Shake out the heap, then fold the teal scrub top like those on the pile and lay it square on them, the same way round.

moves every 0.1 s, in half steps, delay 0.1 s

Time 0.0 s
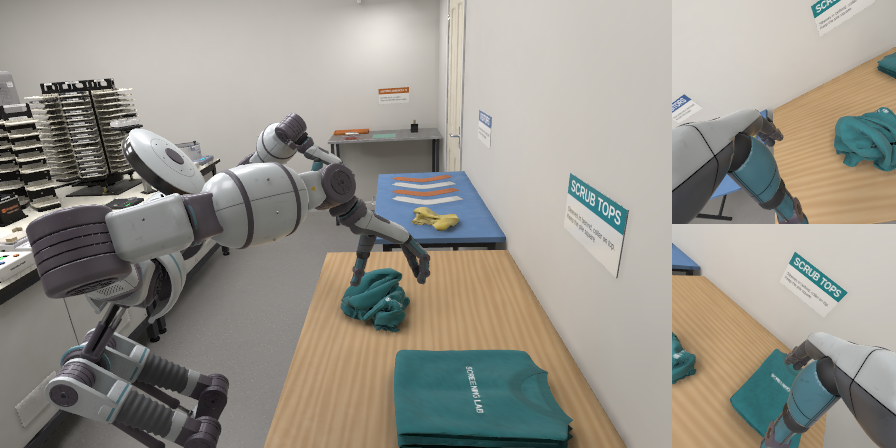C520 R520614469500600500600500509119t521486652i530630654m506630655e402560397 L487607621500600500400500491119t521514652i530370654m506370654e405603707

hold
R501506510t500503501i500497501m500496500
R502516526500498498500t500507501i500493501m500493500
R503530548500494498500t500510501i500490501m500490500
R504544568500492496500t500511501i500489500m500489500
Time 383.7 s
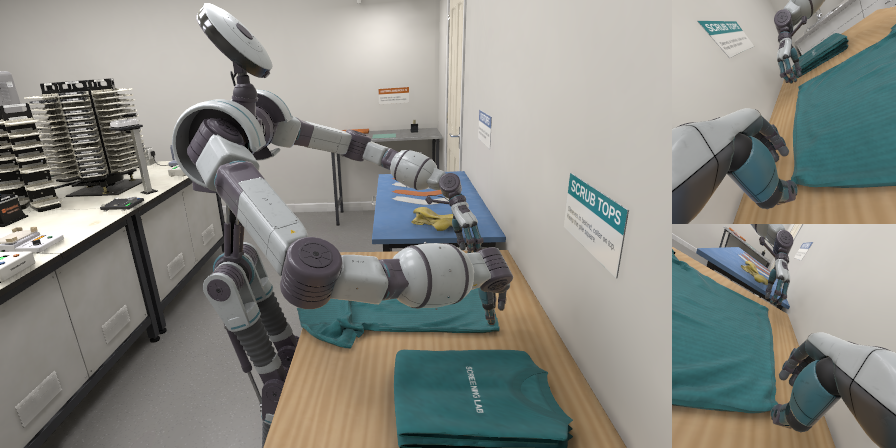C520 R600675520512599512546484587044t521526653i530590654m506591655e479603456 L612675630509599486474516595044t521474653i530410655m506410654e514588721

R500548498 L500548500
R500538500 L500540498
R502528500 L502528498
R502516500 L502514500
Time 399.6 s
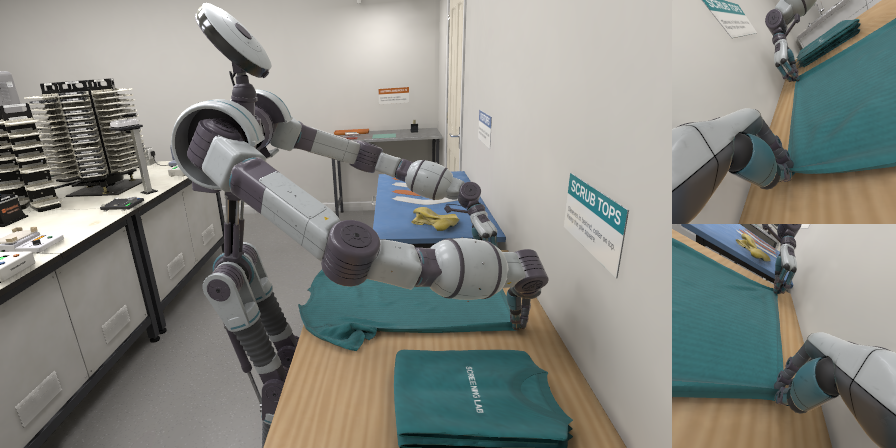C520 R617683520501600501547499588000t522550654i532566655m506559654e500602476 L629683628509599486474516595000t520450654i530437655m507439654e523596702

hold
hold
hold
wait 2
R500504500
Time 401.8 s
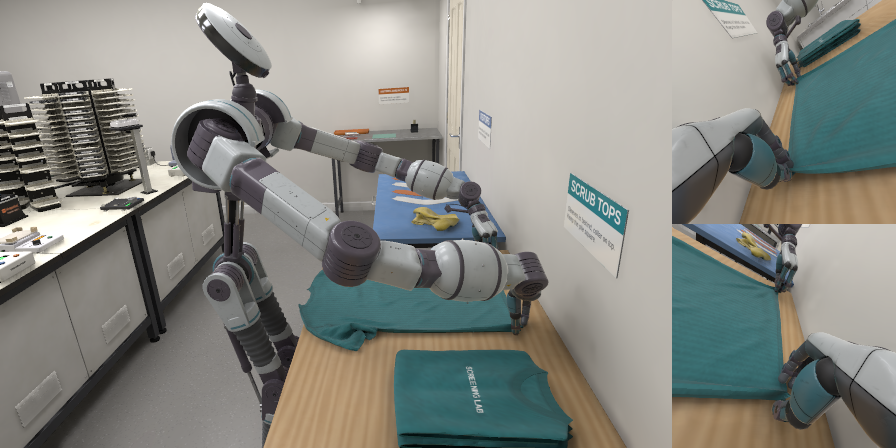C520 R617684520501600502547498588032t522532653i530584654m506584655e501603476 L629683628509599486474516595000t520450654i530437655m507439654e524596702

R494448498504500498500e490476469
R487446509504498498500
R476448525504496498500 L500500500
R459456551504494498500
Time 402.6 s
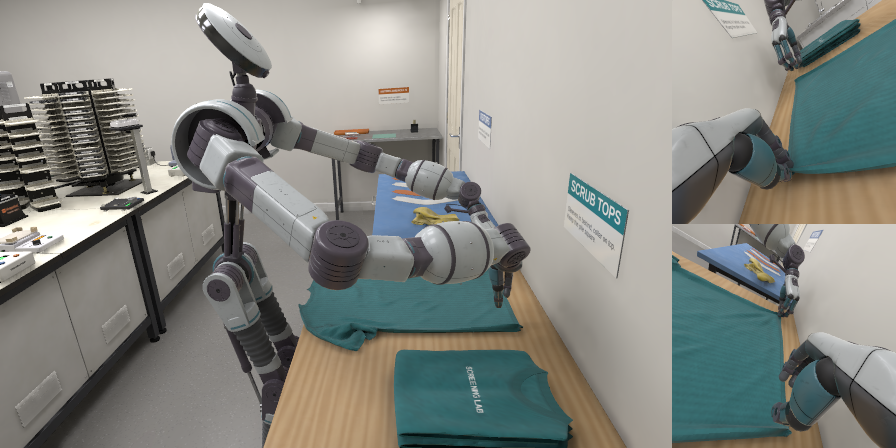C520 R606666533503600505542494590038t521529653i530587654m506587655e493598464 L629683628509599486474516595000t520450654i530437655m507439654e524596702

R437466580504490500500e489492483
R437464582504490500500
R437466580502488502500
R435466580502488502500
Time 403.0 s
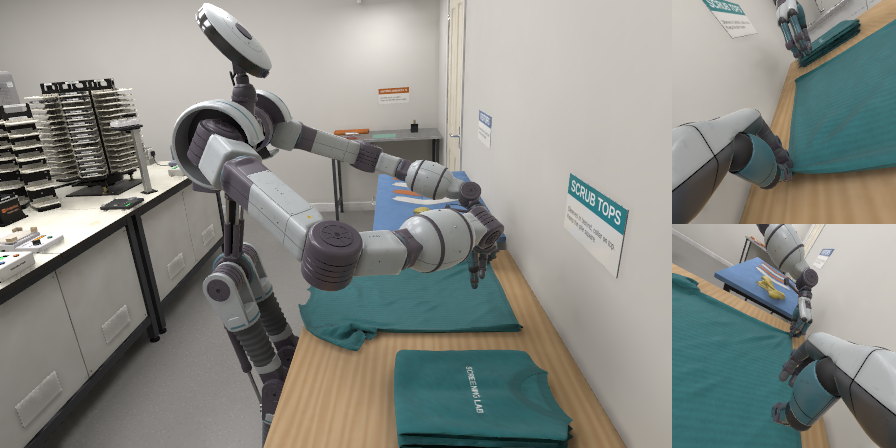C520 R592659549503600506536493593038t521529653i530587654m506587655e490596460 L629683628509599486474516595000t520450654i530437655m507439654e524596702

R437466582502490500500
R437472582502490500500e504496502
R438480584502490500500e509498509
R438492586500492502500e515504517
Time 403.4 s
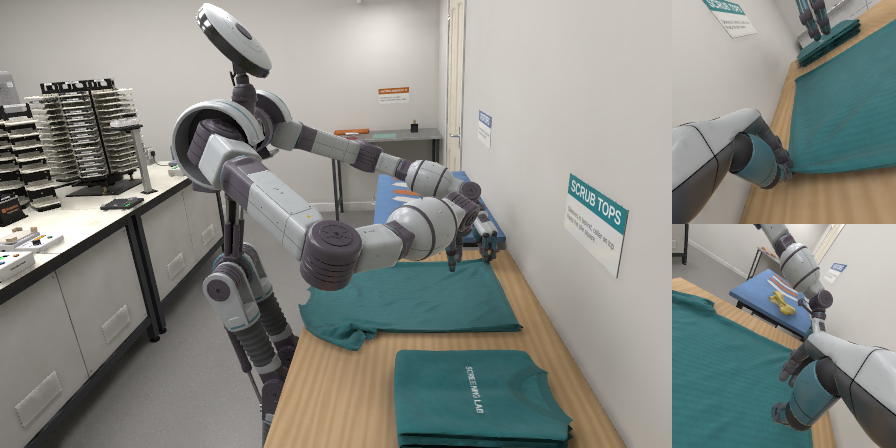C520 R579653565503600507529492595038t521529653i530587654m506587655e490595460 L629683628509599486474516595000t520450654i530437655m507439654e524596702

R438504590500494502500e519514523
R440510590498494502500e522516529
R442510590498494502500e524516534
R442506592498494502500
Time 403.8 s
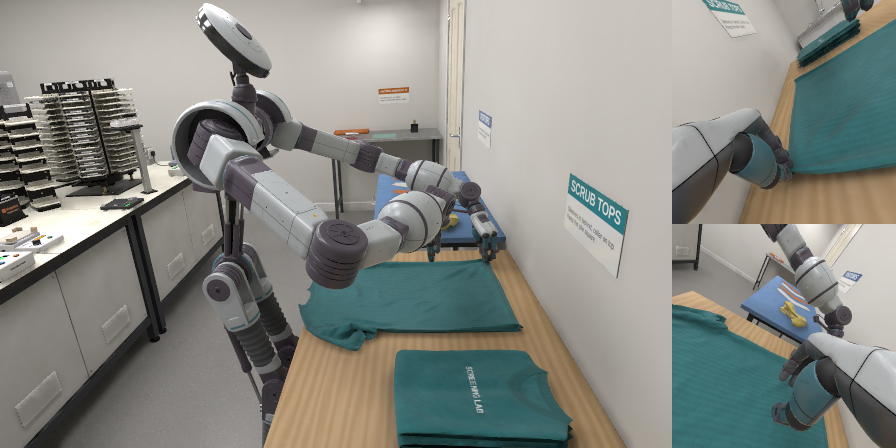C520 R567653583502600506525494597038t521529653i530587654m506587655e494597464 L629683628509599486474516595000t520450654i530437655m507439654e524596702

R438508592498494502500
R438510590498494500500
R440510588498494500500
R440510590498492500500
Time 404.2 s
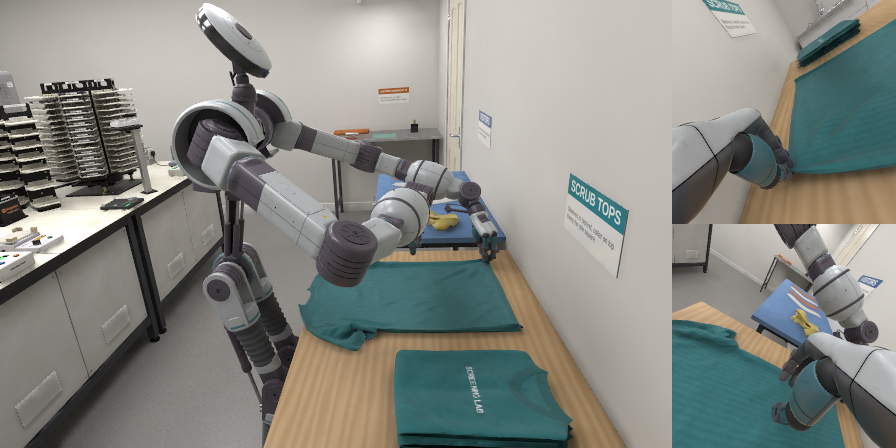C520 R554654601501600504521496598038t521529653i530587654m506587655e499601472 L629683628509599486474516595000t520450654i530437655m507439654e524596702

R440508590498492502500
R440508592498494502500e532518562
R440508590498494500500
R442508590498494500500
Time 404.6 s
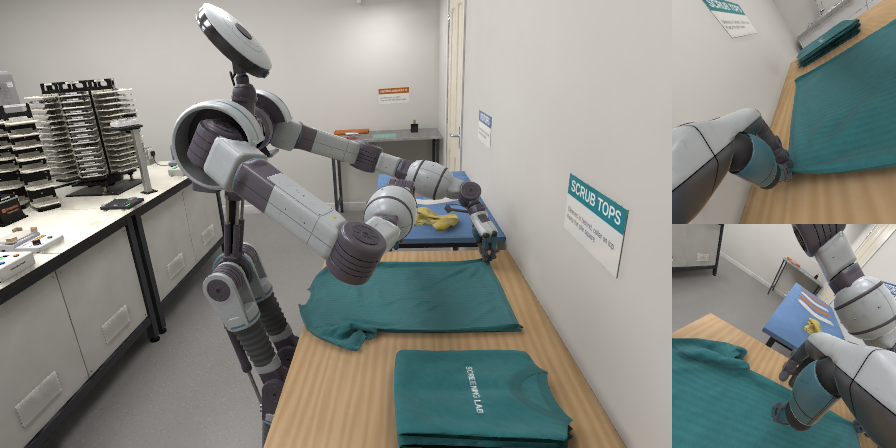C520 R542656619500600502516498599038t521529653i530587654m506587655e505606484 L629683628509599486474516595000t520450654i530437655m507439654e524596702

R440510588498494500500
R442514584498494502500
R443524578
R450538563498498500500
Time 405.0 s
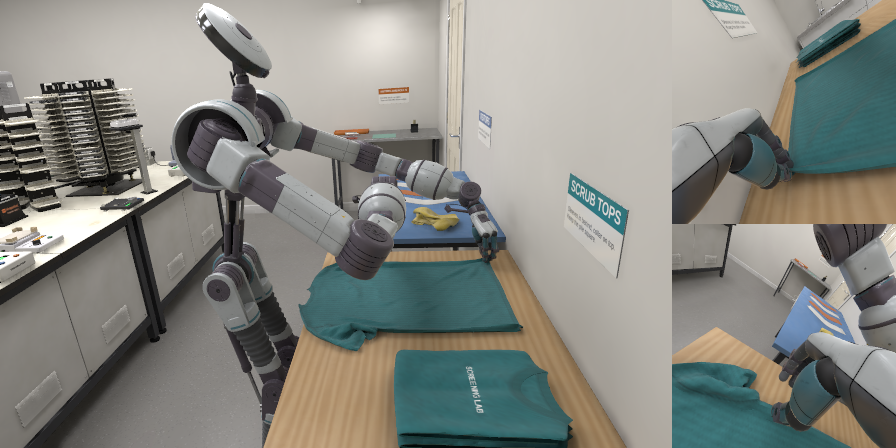C520 R530658637500600500512500599038t521529653i530587654m506587655e509611499 L629683628509599486474516595000t520450654i530437655m507439654e524596702

R455552549
R459558541
R461558540
R466548534
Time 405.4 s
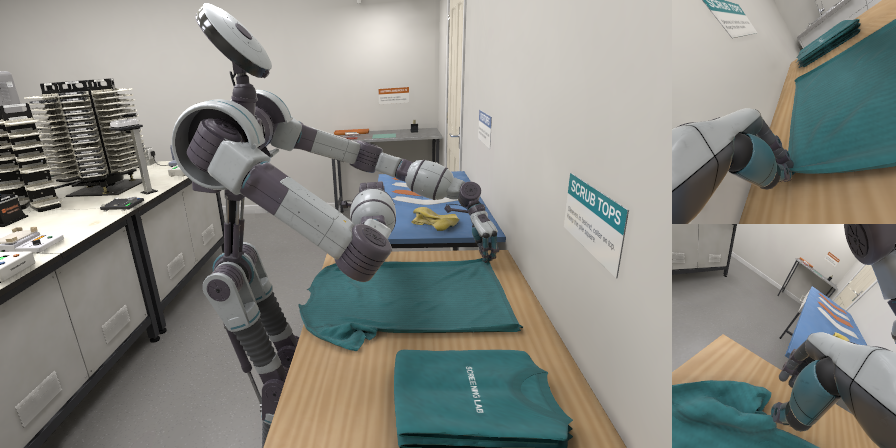C520 R521668648500600499511501599038t521529653i530587654m506587655e508618509 L629683628509599486474516595000t520450654i530437655m507439654e524596702

R476534525
R487520513
hold
hold
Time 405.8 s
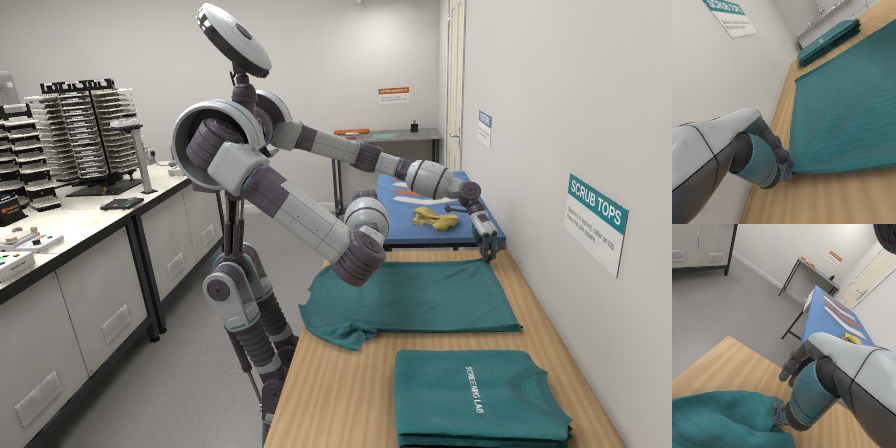C520 R515675653500600499511501599038t521529653i530587654m506587655e505624514 L629682628509599486474516595000t520450654i530437655m507439654e524596702

hold
R498506498
R496514496
R494526494e495504492
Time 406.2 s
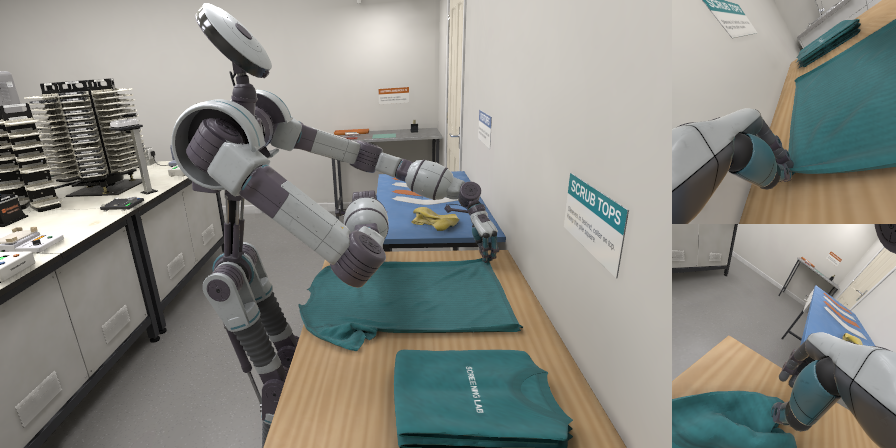C520 R515676653500600499511501599038t521529653i530587654m506587655e505624514 L629683628509599486474516595000t520450654i530437655m507439654e524596702

R494532494
R494534496
R496536498
R498530500
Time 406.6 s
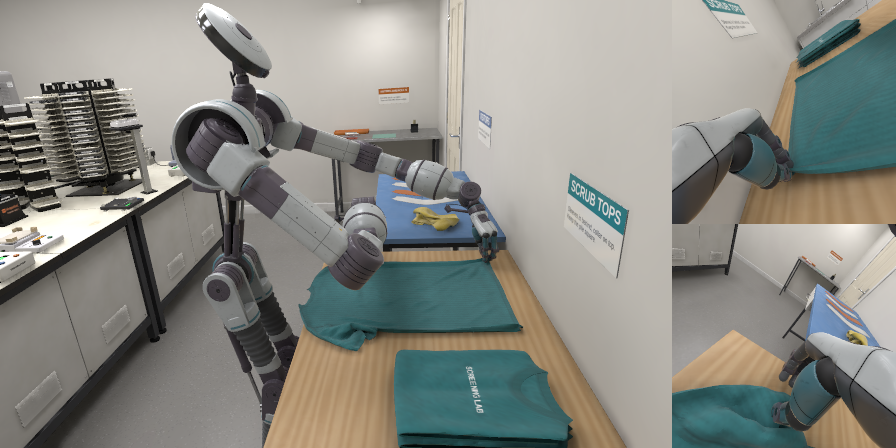C520 R514682652500600499511501599038t521529653i530587654m506587655e503626513 L629683628509599486474516595000t520450654i530437655m507439654e524596702

R500522498
R498512500
hold
R500510500
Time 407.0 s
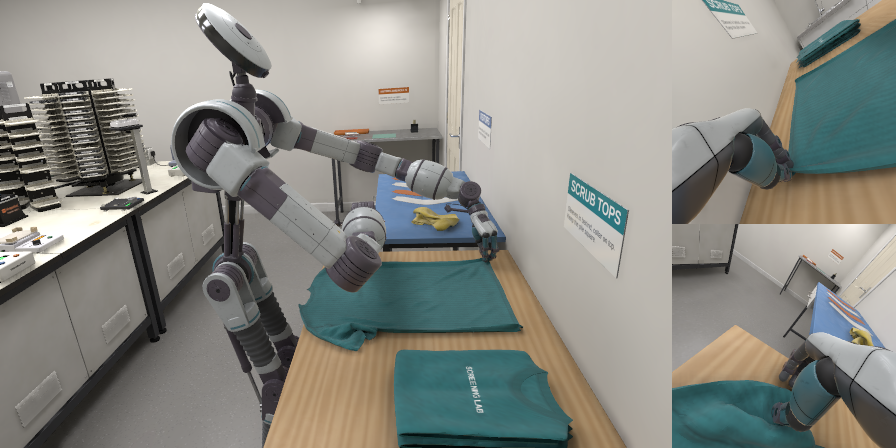C520 R514685652500600499511501599038t521529653i530587654m506587655e502627513 L629682628509599486474516595000t520450654i530437655m507439654e524596702

Rt501500501
hold
Rt501500501
Rt501502500i500499500m500498500
Rt501505500i500496500m500495500
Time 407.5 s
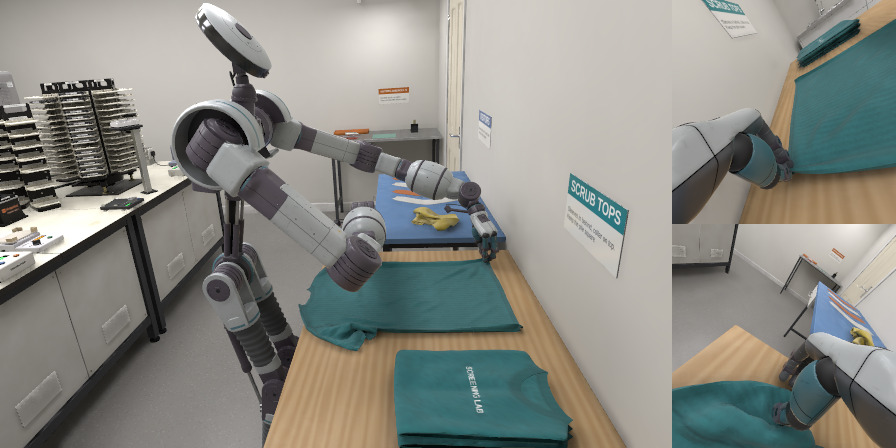C520 R514685652500600498511502599038t520529653i530587654m506587655e502627514 L629683628509599486474516595000t520450654i530437655m507439654e524596702

Rm500495500
Rt501505500i500496500m500495500
Rt501500500i500495500m500495500
Rm500495500
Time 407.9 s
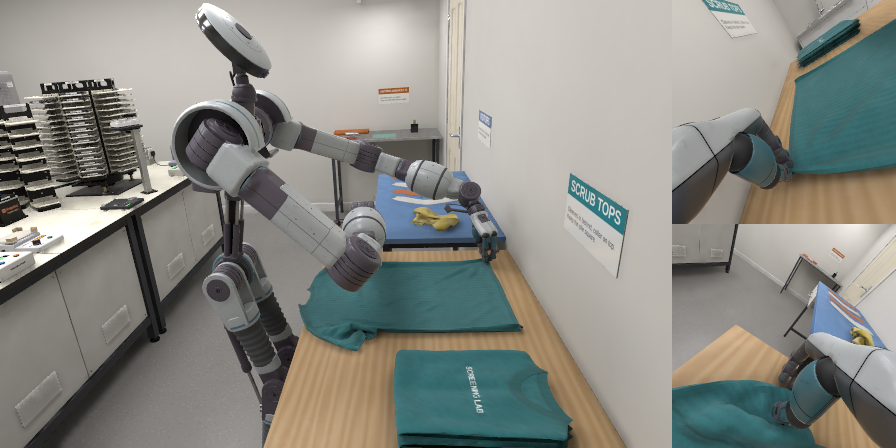C520 R514685652500600498511502599032t521530653i530584654m506582655e502627514 L629683628509599486474516595000t520450654i530437655m507439654e524596702

Ri500495500m500495500
Ri500495500m500495500
Ri500495500m500495500
Ri500495500m500495500
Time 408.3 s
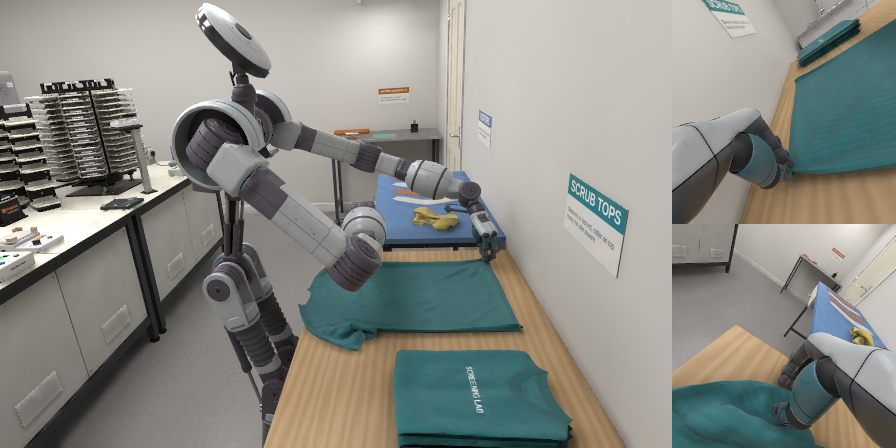C520 R514685652500600498511502599027t521529653i530578655m506576655e502627514 L629683628509599486474516595000t520450654i530437655m507439654e524596702

Ri500495500m500495500
Ri500495500m500495500
Ri500495500m500494500
Ri500495500m500494500
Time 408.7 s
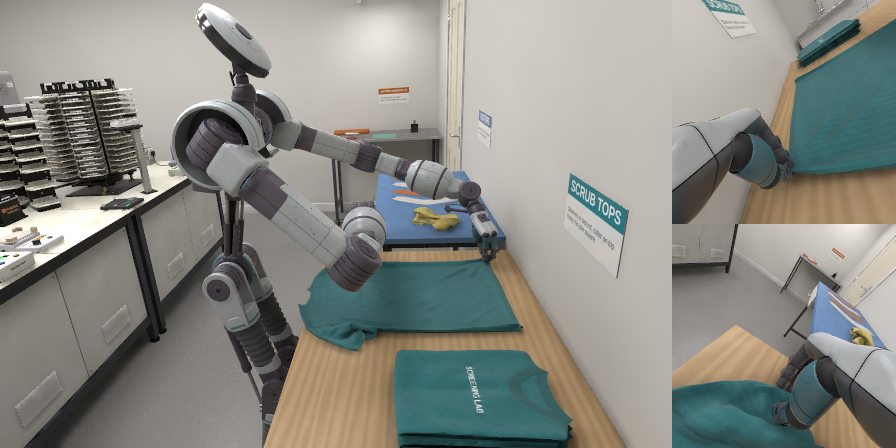C520 R514685652500600498511502599021t521530653i530572655m506570655e502627514 L629683628509599486474516595000t520450654i530437655m507439654e524596702

R500510498i500495500m500494500
Ri500494500m500494500
Ri500494500
Rt501504500m500499499
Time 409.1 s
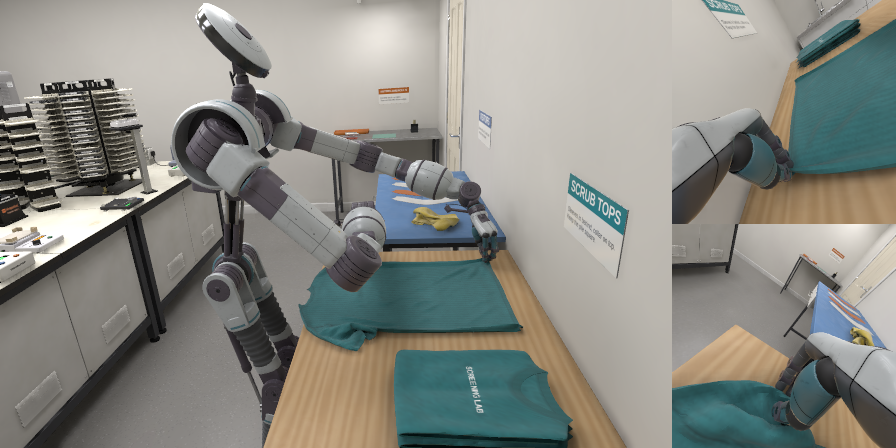C520 R514685652500600498511502599014t521530653i530566655m506563655e502627513 L629683628509599486474516595000t520450654i530437655m507439654e524596702

Rt502517497i500491496m500495497
Rt503531492i499484492m501491495
Rt504539486i499479489m501488494
hold
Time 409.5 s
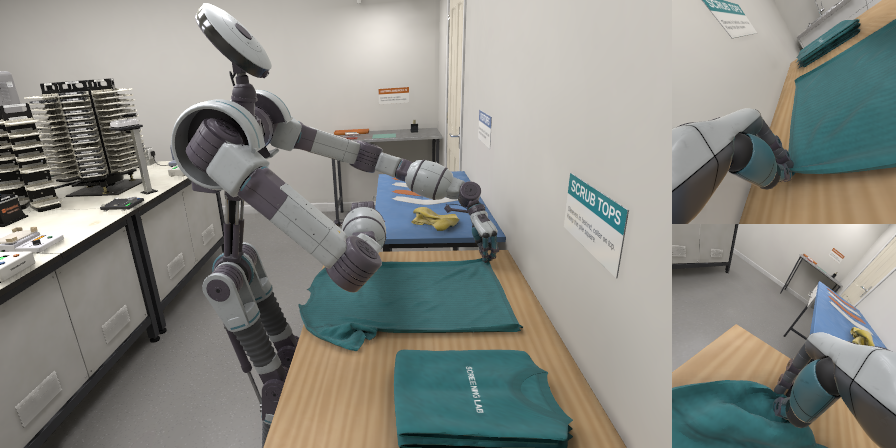C520 R514686652500600499511501599000t522539652i530558653m506558653e502627513 L629683628509599486474516595000t520450654i530437655m507439654e524596702

Ri499480491
Rt504532488i499479490
hold
R500506498t504533487i498478489
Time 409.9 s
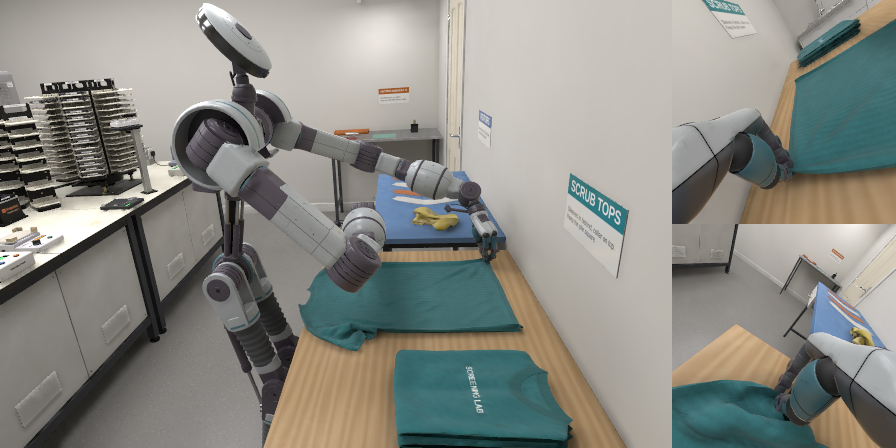C520 R514686652500600499511501599000t522541652i530559653m505555652e502627513 L629682628509599486474516595000t520450654i530437655m507439654e524596702

Ri498478489
hold
hold
R500506498
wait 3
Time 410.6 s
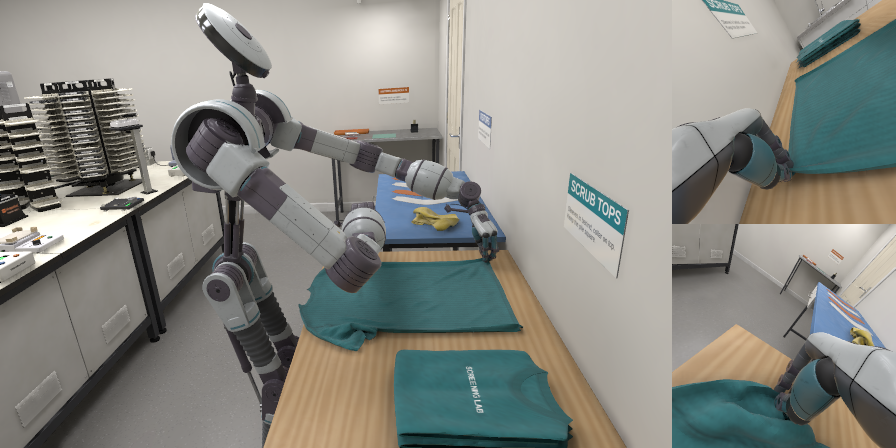C520 R514686652500600499511501599000t521542652i530559654m505555652e502627513 L629682628509599486474516595000t520450654i530437655m507439654e524596702

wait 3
R498500502
R498494506
R493486514502498500500
R491480519502496500500
R486484527500494500500
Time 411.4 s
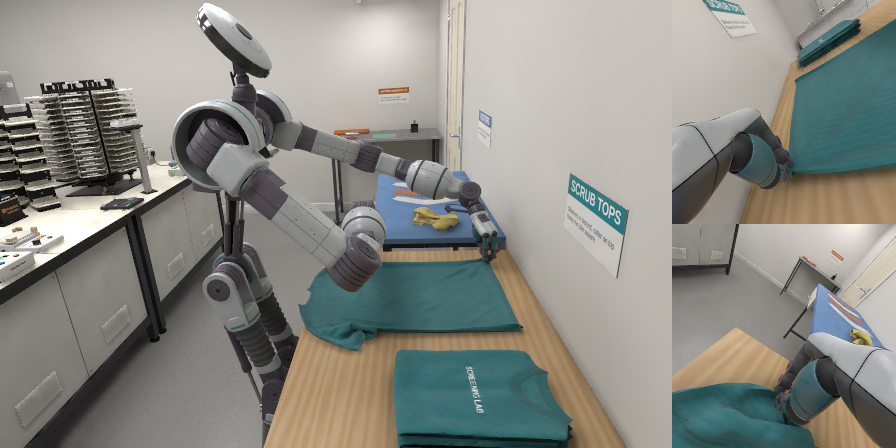C520 R513684653500600500510500599000t521542652i530559654m505555652e502627513 L629683628509599486474516595000t520450654i530437655m507439654e524596702

R482490531500492500500
R480496533500490500500
R482496531500490500500
R484498525500490500500
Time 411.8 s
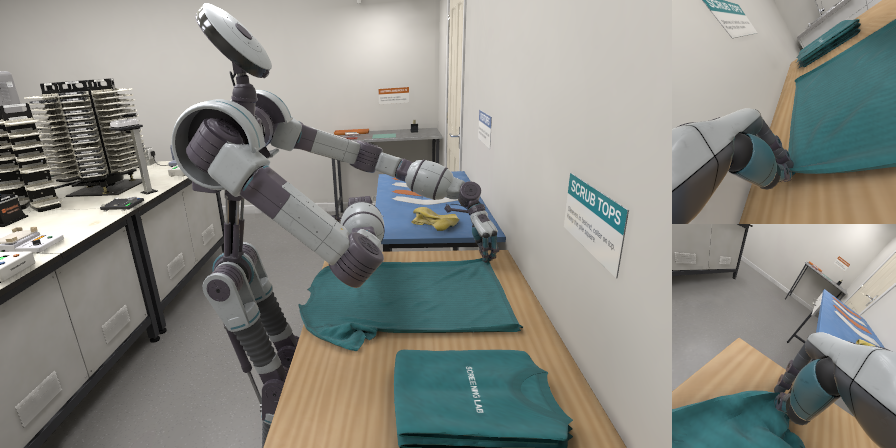C520 R509682659500600500505500600000t521542652i530559654m505555652e504627519 L629683628509599486474516595000t520450654i530437655m507439654e524596702

R489498519
hold
R498500504
hold
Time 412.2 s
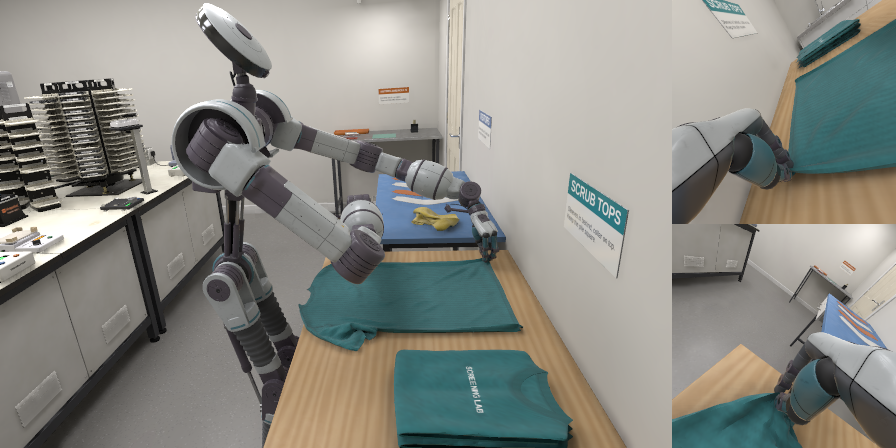C520 R507681663500600500501500600000t521542652i530559654m505555652e505627523 L629682628509599486474516595000t520450654i530437655m507439654e524596702

R498502500500498500500
hold
R500500500
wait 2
R500488498502502500500 L500494498502500500500
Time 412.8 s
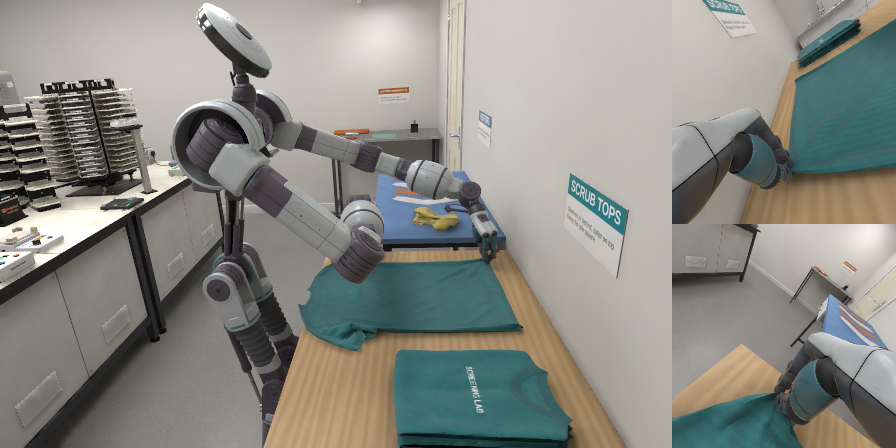C520 R507681663500600500500500600000t521542652i530559654m505555652e505626523 L629683628509599486474516595000t520450654i530437655m507439654e524596702

R500474494504502500500 L498486498506498500500
R501462488506502500500 L498480494508498501500
R499458482506502500500 L497480492508498501500e508472507
R498458474506502500500 L499478486506500500500e510472503
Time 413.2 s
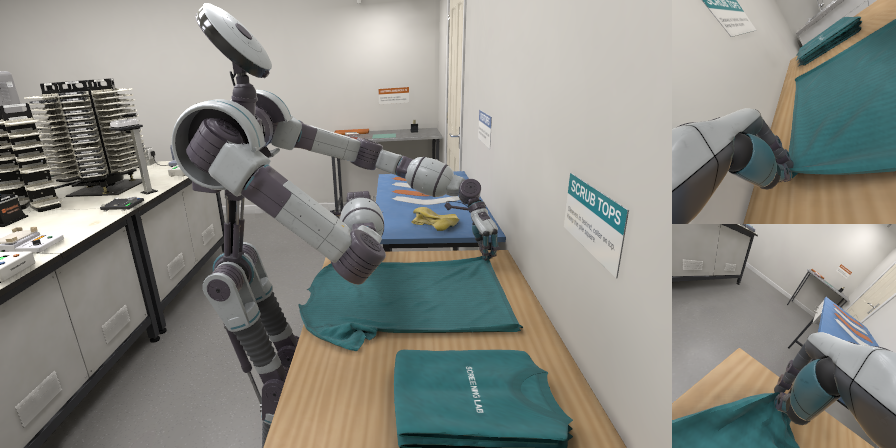C520 R507676661500600502501498600000t521542652i530559654m505555652e506626521 L629680628509599490473512596000t520450654i530437655m507439654e524593703

R496456466508502499500 L499474482508500499500
R495458454508502501500 L498478476508498501500
R494458443508504501500 L496478470510498501500
R494458431508504501500e485480421 L496476464510498501500
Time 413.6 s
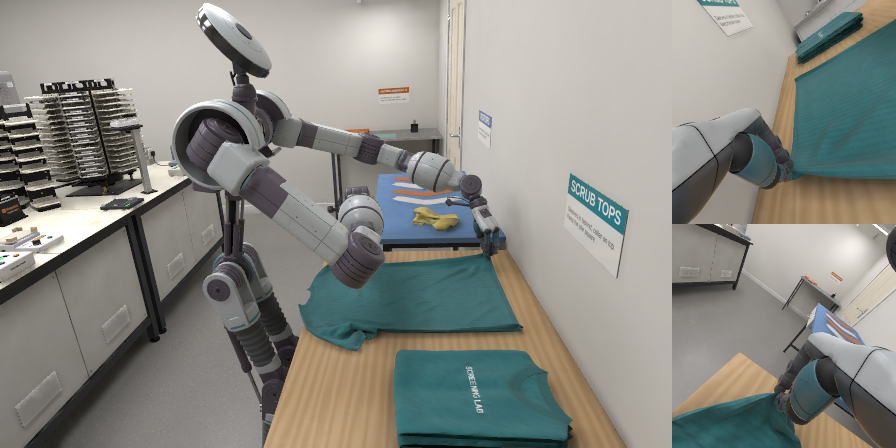C520 R507667654501600508503492600000t521542652i530559654m505555652e504624512 L628675624509599495472507596000t520450654i530437655m507439654e526588704

R491464421508502501500 L495480458510498501500
R492468409508502501500 L495484454510498501500
R490474401508504501500 L493486447510498499500
R491480395508504501500 L494488443510498499500e524470471
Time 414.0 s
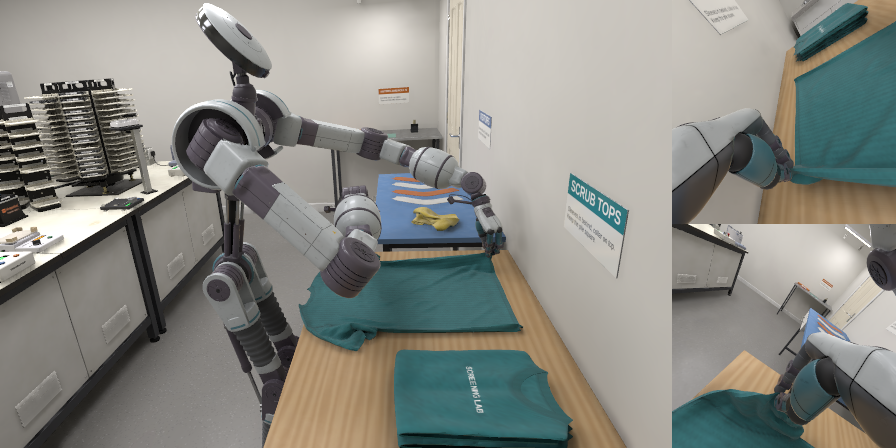C520 R505660638502599514505486599000t521542652i530559654m505555652e500620494 L628671616509600502471500596000t520450654i530437655m507439654e530583701

R489488391510502501500 L492492443510498501500e524472465
R489496395510502499500 L494496443510498501500e525478460
R490504403508504501500 L493502445510498501500e523484457
R492514413508504501500 L493508447512498499500
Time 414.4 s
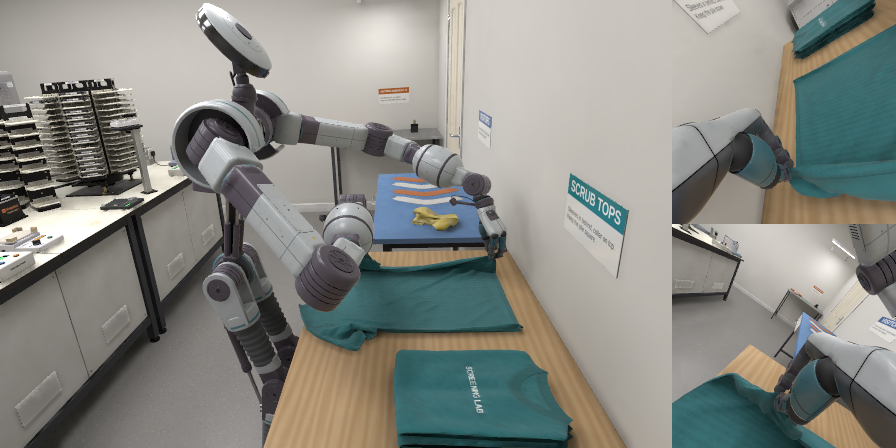C520 R503657616503598521507479598000t521542652i530559654m505555652e487614470 L626670605509599509470494595000t520450654i530437655m507439654e534578694

R493522419508502501500 L495510452512498499500
R493528425508502501500 L493514453510500501500
R494532431508504501500 L493518457510500501500
R494538439508504501500 L496520462510498499500
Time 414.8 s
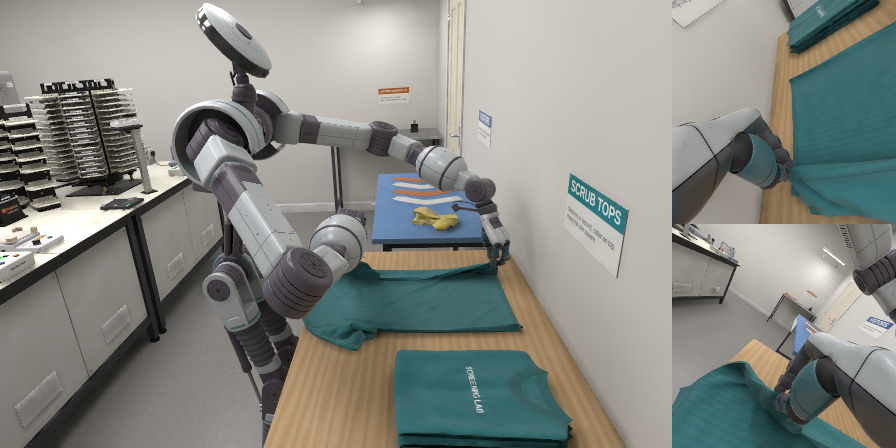C520 R502662601503596526510474596000t521542652i530559654m505555652e473607453 L625672595508598517469486594000t520450654i530437655m507439654e539576685

R495542448508502499500 L498518466508498499500
R498530466 L497514478506498500500
R501514486502502500500
R500502500
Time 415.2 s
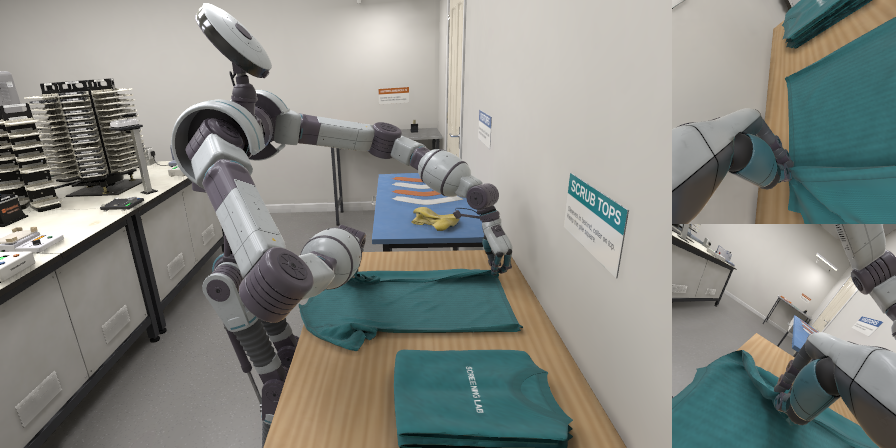C520 R501668592504595531511469594000t521542652i530559654m505555652e463603445 L624676589508597522468481593000t520450654i530437655m507439654e541576678

hold
hold
hold
hold
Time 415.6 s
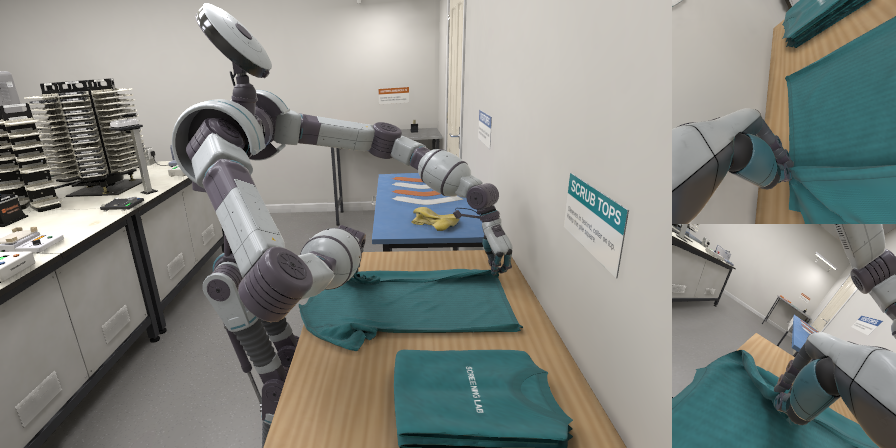C520 R501669592504595531512469594000t521542652i530559654m505555652e462603445 L625676590508597522468482593000t520450654i530437655m507439654e541576677

hold
hold
R501504492502500500500 L500504494e503494492
R499508484 L499506488502500498500
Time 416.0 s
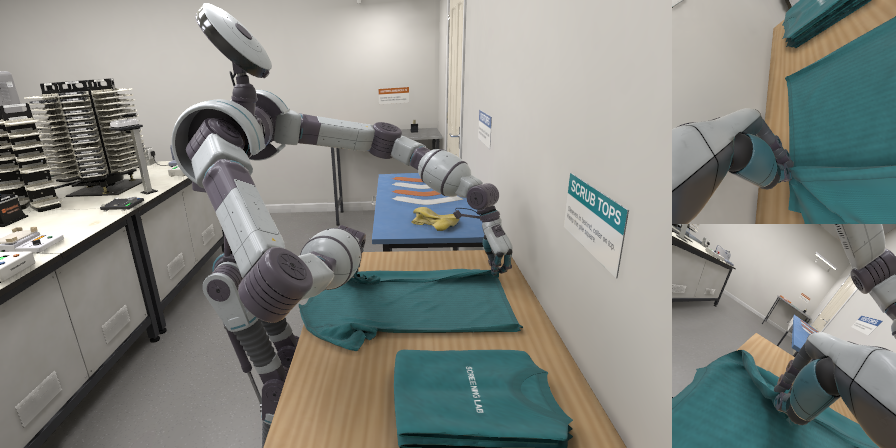C520 R501669592504595531512469594000t521542652i530559654m505555652e462603445 L625676590508597522468482593000t520450654i530437655m507439654e541576677

R500516472504502500500 L495510478506500498500
R498522466506504500500 L494512472508498499500
R498528462508504501500 L494516470
R498530466506502498500e485478483 L496516474506498498500
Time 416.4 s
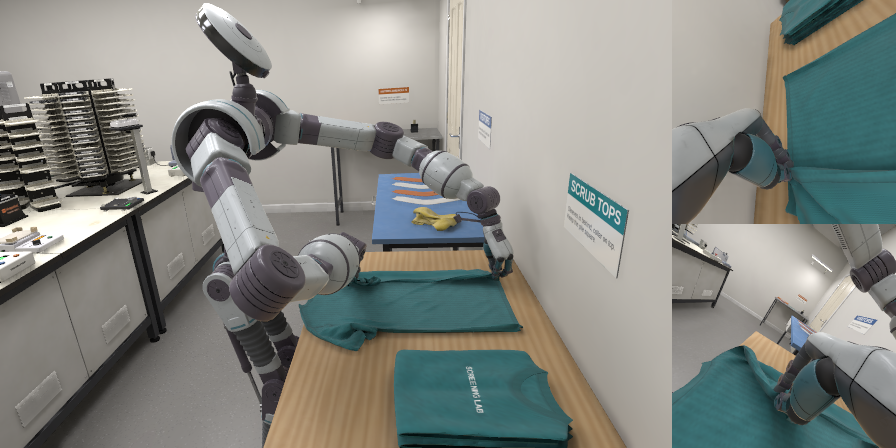C520 R501672586505594534513466593000t521542652i530559654m505555652e459600442 L624678585509596526467479592000t520450654i530437655m507439654e542575673

R498532472 L495522480506500500500
R500534476502500500500 L497520482
R499528480502500500500 L499518486504500500500
R501520484 L499512490
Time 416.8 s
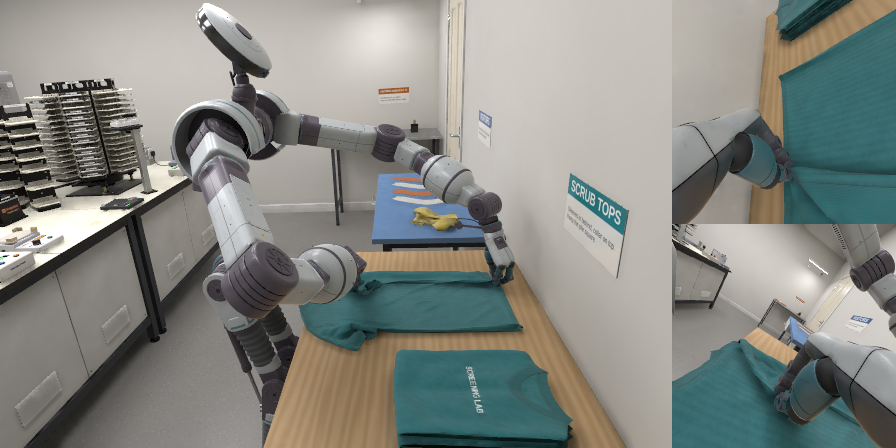C520 R501678581505593536513463592000t521542652i530559654m505555652e456597439 L623682581508595528467476591000t520450654i530437655m507439654e543577667

R499512492 L498506494
hold
hold
hold
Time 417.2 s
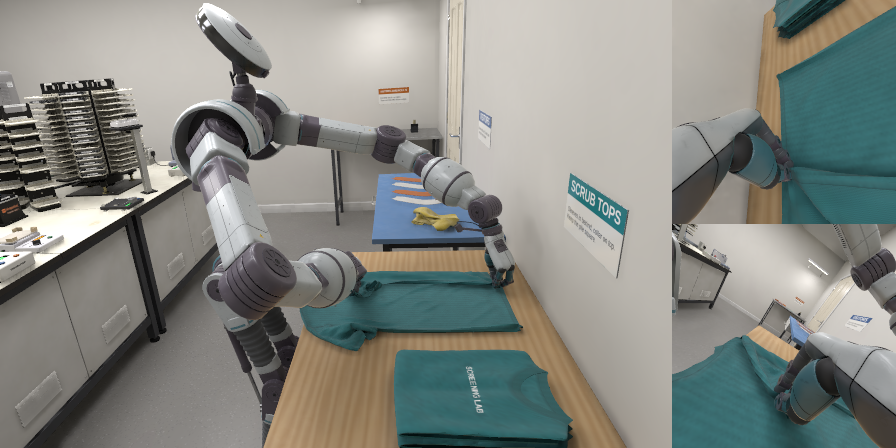C520 R501681579506593537513463592000t521542652i530559654m505555652e455597439 L623683580509595530467475591000t520450654i530437655m507439654e543578665

hold
hold
hold
R500504496 L500500498
R499506492t504531488m502494496 L500502498500500502500t506462482m499512493
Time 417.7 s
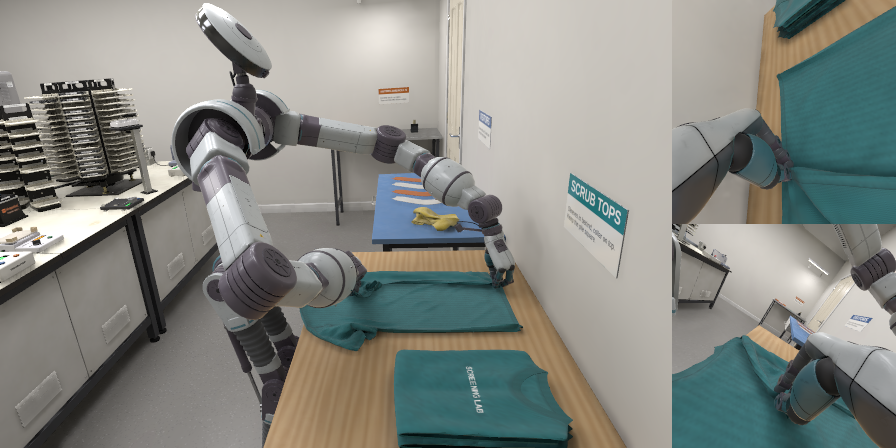C520 R501680579506593537513463592000t521542652i530559654m505555652e455597439 L623683580509595530467475591000t520450654i530437655m507439654e543578665

R499506492t503522493i499489495m501501499 L500504498t504475489i499514493m499503496
Rt501503499i500512502m501517502 Lt503499497i500492500m499487500
Rt500490501i500523501m500525502 Lt502518500i500480500m501476502
Rt500486502i501523501m501521502 Lt503522500i499479500m501478501
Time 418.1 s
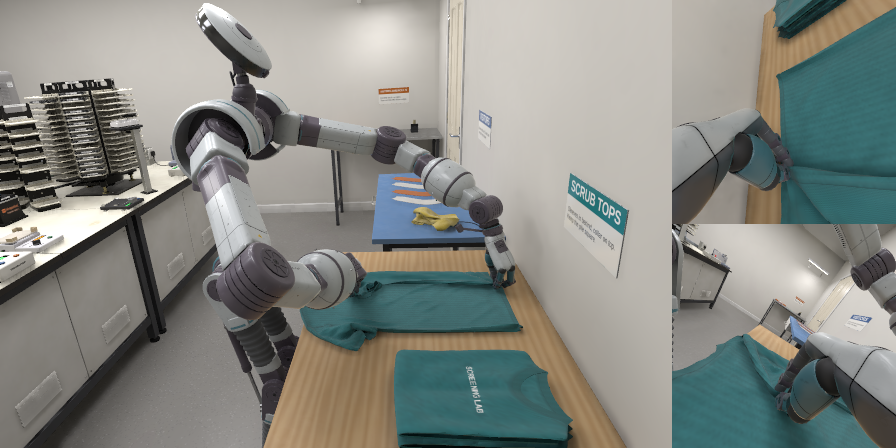C520 R500681578506593537513463592000t521545651i529564655m505564653e454597439 L623683580508595530467475591000t519449652i530433655m505434653e543579664

Rt500485502i501521500m501518501 Lt502522501i499481499m501485501
Rt500494501i500508500m501509501 Lt500509500i500493499m500494500
Ri500502499m500504500 Lt500502501i500499500
hold
